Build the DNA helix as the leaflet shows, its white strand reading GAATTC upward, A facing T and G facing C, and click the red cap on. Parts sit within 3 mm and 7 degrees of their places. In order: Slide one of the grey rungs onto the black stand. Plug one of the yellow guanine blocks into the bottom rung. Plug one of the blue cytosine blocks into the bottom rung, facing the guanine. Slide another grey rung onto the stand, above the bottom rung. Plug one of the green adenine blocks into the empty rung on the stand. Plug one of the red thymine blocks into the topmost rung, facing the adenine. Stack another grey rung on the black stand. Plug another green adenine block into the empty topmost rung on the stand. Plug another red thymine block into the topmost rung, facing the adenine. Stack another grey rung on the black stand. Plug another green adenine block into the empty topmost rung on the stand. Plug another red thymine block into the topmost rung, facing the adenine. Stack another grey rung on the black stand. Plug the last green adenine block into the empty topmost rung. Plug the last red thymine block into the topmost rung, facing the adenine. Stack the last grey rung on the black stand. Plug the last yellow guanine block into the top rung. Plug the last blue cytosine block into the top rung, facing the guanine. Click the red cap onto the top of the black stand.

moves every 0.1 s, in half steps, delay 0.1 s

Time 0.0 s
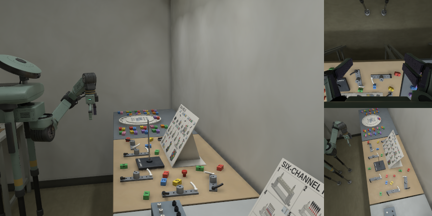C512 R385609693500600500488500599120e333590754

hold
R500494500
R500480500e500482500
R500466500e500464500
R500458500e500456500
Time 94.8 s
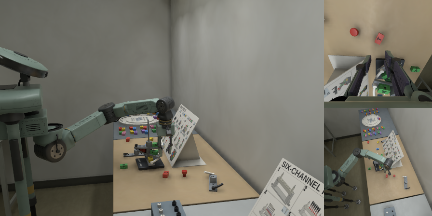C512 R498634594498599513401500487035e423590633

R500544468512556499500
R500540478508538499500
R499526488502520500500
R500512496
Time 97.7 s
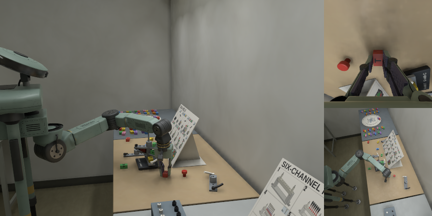C512 R498655587505598520403500525023e426599634

R500446500
R500464500
hold
R500500500
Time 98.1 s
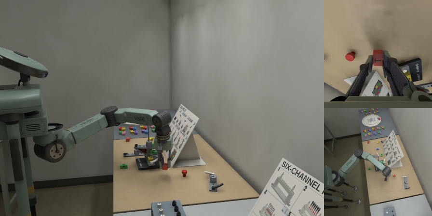C512 R498645587505598520403500525023e426594633

hold
R498498500500502500500
R492484501500510500500e494500505
R480468502500518500500
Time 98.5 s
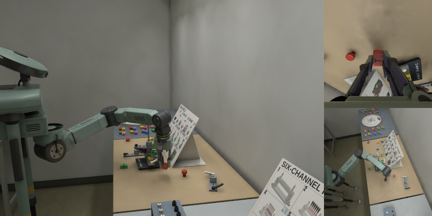C512 R498645587506598520404500527023e425594633

R460456504500534500500
R443446509502548500500
R427440516502558500500
R416436522500562502500
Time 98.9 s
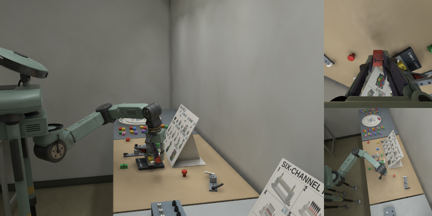C512 R488635588512597519415501553023e418591638

R411438532500558502500e407476549
R412440542500552502500e398474546
R418444558500550502500e395492546
R430452574500552502500e388500541
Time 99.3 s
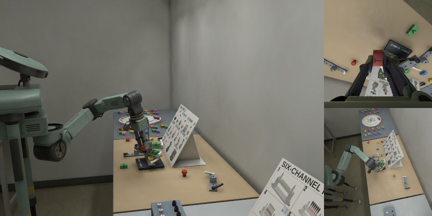C512 R469621596519597513444500583023e399587648

R458474591500558502500e401520535
R485492600500562502500e419526527
R509508596500560502500e452528518
R521514580500552502500
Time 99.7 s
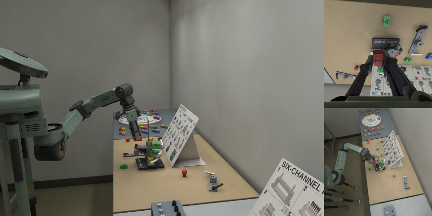C512 R462617615522598503483501599023e378590656

R523514560502540502500
R519512540502526500500
R510506519502514500500
R503502506
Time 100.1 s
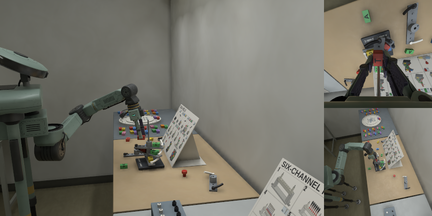C512 R466620627521598497510500599023e376597658

hold
hold
R500516498
R500530498500500498500
R500534500
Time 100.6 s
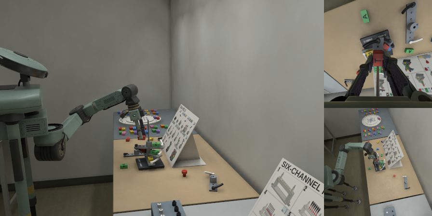C512 R466621627521598498511500599023e376598658

R500528502
R500522500
R500514500
R500510500
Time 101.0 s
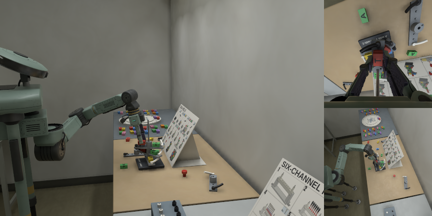C512 R466627627522598498511500599023e375602659

R500508500
R500508500
R500506500
hold
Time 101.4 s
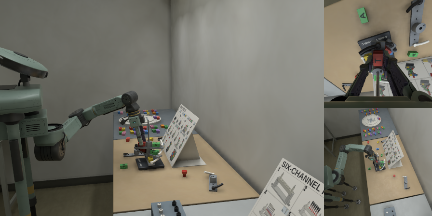C512 R466629627522598498511500599023e374603659

hold
hold
R500500500500502500512
hold
hold
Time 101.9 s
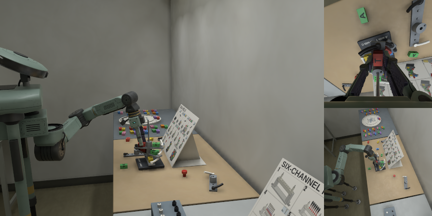C512 R466630627522598498512500599024e374603659

hold
hold
hold
R500490500
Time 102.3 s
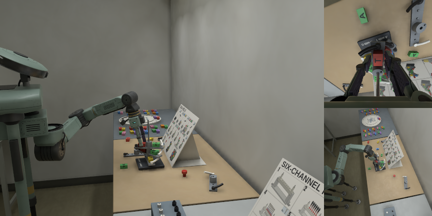C512 R466630627522598498512500599035e374603659

R500468500
R496452484500494500511
R491446459500484498500
R500458432499468494500
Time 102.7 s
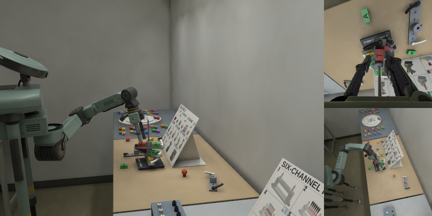C512 R465622625522598498509500600039e375600658

R524476407501452490500
R556494405501448488500
R585500414503448488500
R603504430503452490500
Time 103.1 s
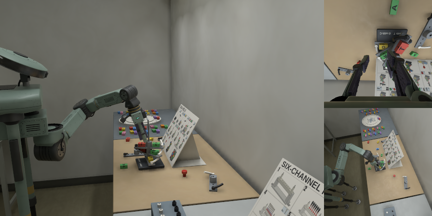C512 R473618606528596508475500597046e384588654

R610508441503456490500e618484440
R616512443503460490500e623504434
R615520445505466489500e611502427
R615524445507468489500
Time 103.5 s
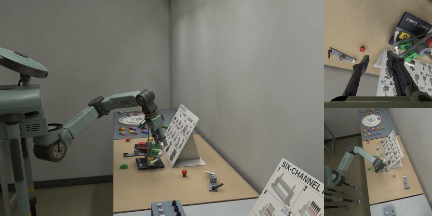C512 R497620593530594520446500584046e409582641

R615528445507472489500
R613532445507476489500
R612538443507476489500
R608542443509478491500
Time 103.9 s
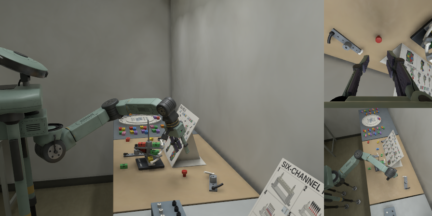C512 R521626581530590530430500571046e430583621

R608546443509482491500
R603548446509484491500
R591548451507486491500
R572544462505490493500
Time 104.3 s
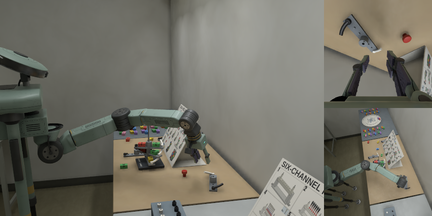C512 R543635569530587540420499560046e447590594

R547540475506494495500
R525530489
R510516499
hold
